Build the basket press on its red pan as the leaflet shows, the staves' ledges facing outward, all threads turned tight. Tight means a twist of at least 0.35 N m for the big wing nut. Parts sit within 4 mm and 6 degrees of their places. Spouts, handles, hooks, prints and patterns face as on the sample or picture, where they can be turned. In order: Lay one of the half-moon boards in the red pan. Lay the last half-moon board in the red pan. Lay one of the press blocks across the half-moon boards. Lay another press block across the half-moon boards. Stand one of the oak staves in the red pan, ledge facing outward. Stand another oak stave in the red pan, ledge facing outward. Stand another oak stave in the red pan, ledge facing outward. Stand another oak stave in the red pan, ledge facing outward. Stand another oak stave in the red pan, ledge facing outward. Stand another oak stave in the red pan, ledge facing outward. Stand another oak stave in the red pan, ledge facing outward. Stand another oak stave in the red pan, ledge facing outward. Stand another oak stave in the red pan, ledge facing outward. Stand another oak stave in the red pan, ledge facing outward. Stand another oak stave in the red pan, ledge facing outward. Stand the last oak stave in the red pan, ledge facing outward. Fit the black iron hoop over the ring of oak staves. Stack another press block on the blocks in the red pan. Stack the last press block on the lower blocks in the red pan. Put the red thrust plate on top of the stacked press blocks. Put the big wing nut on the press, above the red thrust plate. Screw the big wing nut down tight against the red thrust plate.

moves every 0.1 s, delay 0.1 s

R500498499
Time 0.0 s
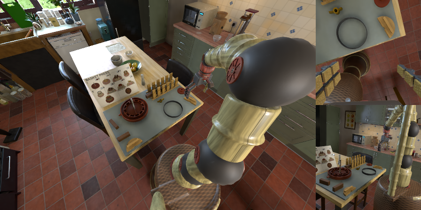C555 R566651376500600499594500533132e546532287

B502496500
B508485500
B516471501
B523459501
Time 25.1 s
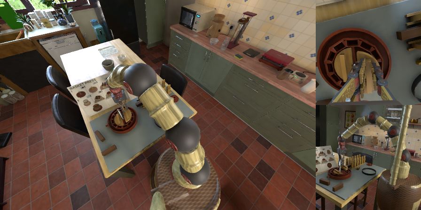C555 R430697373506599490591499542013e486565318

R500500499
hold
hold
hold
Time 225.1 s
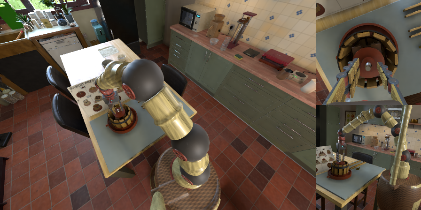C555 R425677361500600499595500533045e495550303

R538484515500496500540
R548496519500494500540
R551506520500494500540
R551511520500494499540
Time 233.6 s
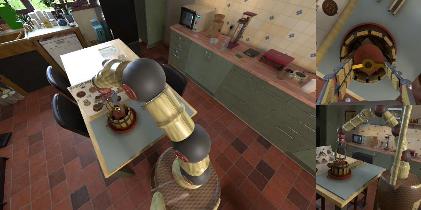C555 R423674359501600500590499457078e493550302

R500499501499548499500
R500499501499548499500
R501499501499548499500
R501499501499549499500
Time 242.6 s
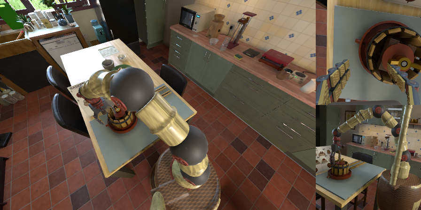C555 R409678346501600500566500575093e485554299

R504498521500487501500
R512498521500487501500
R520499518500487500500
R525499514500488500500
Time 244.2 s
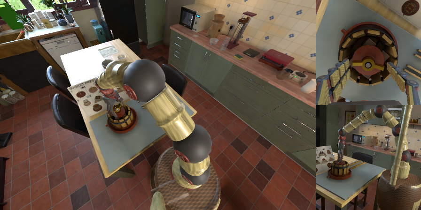C555 R425678360501600499538501592093e493551303

R503498499500506500500
R503498498500512500500
R502498498500515500500
R501498498501514500500
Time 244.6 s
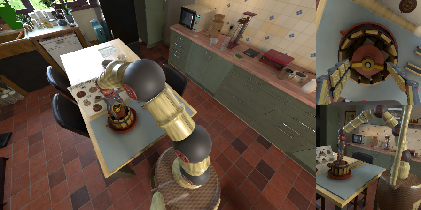C555 R425678360501600499548500588093e493551303

Re492499504
R501498499500503500500
hold
R502498499500500500460
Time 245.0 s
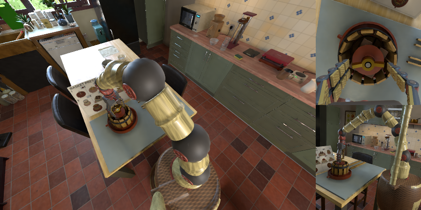C555 R425678360501600499557500582093e493551303

R502498499500500500460
R501498499500500500460
hold
R501498499500500500460
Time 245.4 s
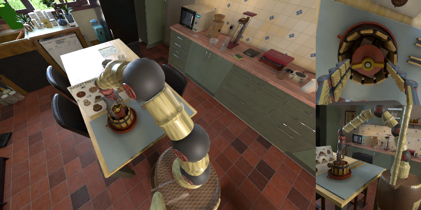C555 R425678360501600499557500582085e492551303

R502498499500500500460
R502498499500500500490
R502498499500500500490
R502498499500500500490
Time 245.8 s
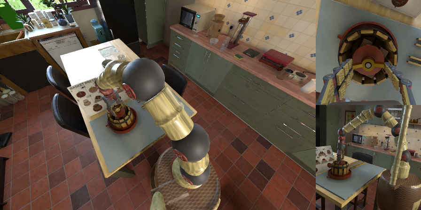C555 R425678360501600499557500582078e493551303

hold
hold
hold
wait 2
R502498499500506500500
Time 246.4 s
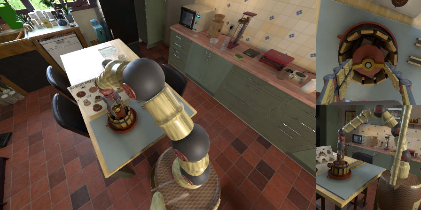C555 R425678360501600499557500582078e493551303

R502499499500512500500
R501499499500519500500
R501499499500524500500
R501499499500526500500
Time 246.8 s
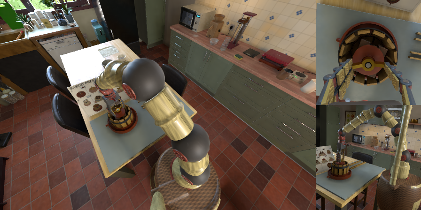C555 R425678360501600499572500569078e493551303

R501499499500526500500
R501499499500522500500
R501499499500517500500
R502499499500510500500
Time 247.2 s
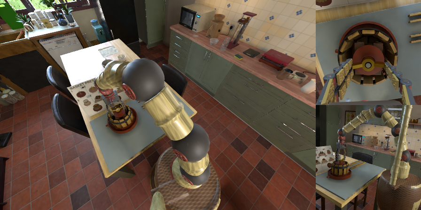C555 R425678360501600499591499541078e492551303

hold
hold
R502499499500505501500
R502499499500510501500
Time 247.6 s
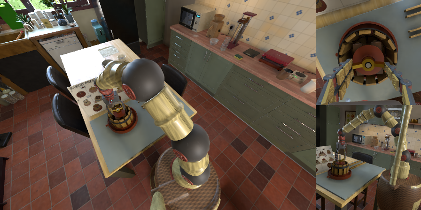C555 R425678359501600499593499536078e493551303

R502499499500513501500
R502499499500513501500
hold
R502499500500504501500
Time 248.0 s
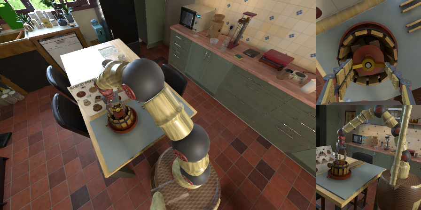C555 R425678359501600499598499521078e493551303

hold
hold
R502499499500506501500
R502499499500508501500
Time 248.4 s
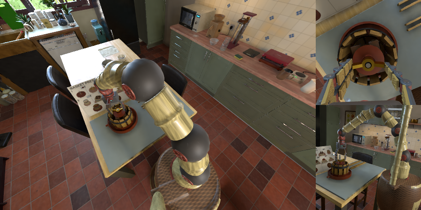C555 R424678360501600499598499520078e492551303

R502499499500507501500
hold
hold
R502499500500503501522
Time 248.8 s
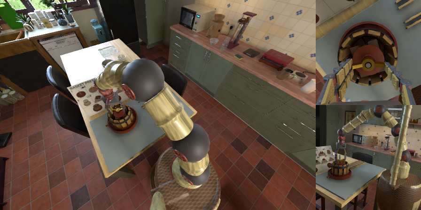C555 R424678359501600499599499514078e492551303

hold
hold
hold
hold
R502498499
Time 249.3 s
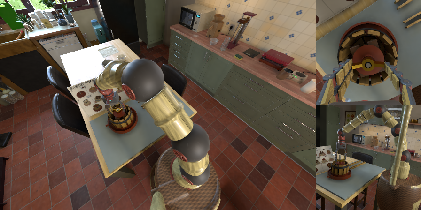C555 R425678360501600499599499513084e492551303

hold
R501497499500500500500
R501497499
R501490499
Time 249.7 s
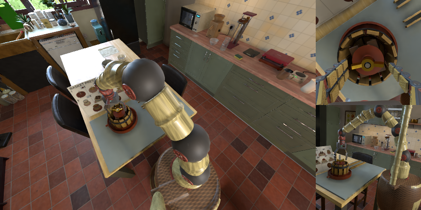C555 R424678359500600499599500512100e492551303

R502481499
R504468497500499500500
R509461493
R514460488500499500500
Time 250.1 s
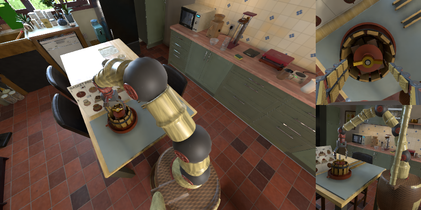C555 R425669359500600499599500513100e497546299

R517466485500499499500
R516476487500499499500
R511486490
R506495495
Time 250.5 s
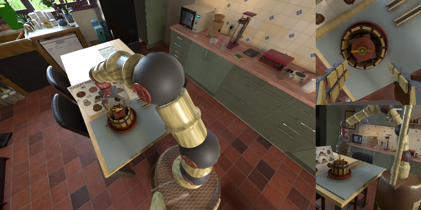C555 R430657354501600500599499514100e503541294

hold
hold
R502498499
hold
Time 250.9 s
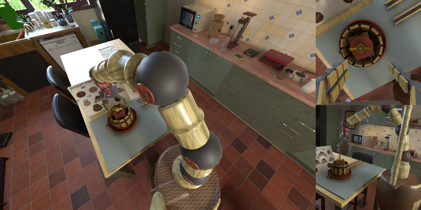C555 R431657353501600499599499514100e504541293

hold
hold
hold
hold
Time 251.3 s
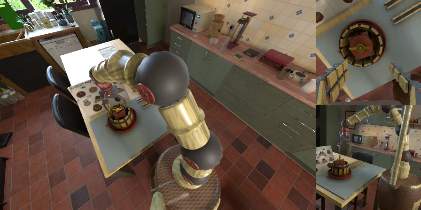C555 R431657353501600499599499514100e504541293

hold
hold
hold
hold
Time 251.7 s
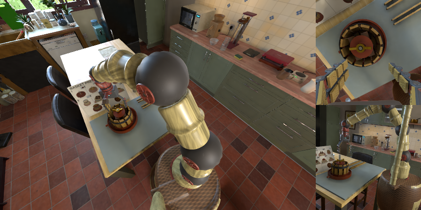C555 R431657353501600499599499514100e504541293

hold
hold
hold
hold
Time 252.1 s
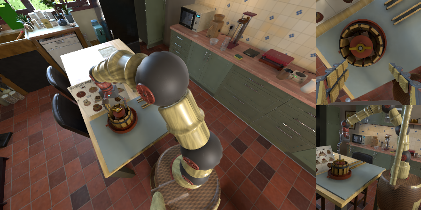C555 R431657353501600499599499514100e504541293

done
